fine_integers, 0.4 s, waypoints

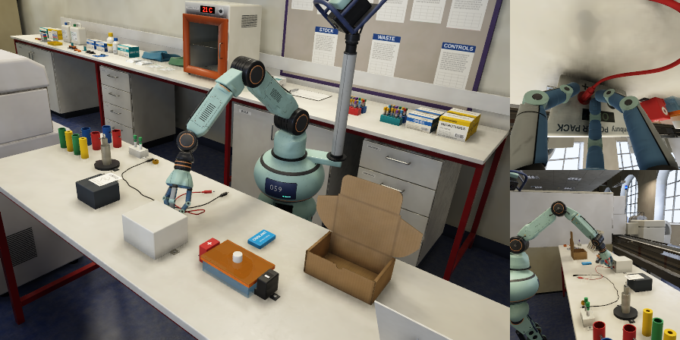R 612 -244 956, 52 5 -86, 34 90 26, 18, tips 0 -34 147, 8 4 147, -7 4 147. Base. Camera 1723 380 1697, -87 -27 -41, -32 95 5
61191,-24408,95596,5564,25553,2266,1795,0,-3381,14658,752,431,14676,-720,443,14678,0,0,0

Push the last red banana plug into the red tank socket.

56432,-24219,101170,9698,24984,2636,1719,0,-3397,14609,682,429,14642,-734,409,14638,2,1,3
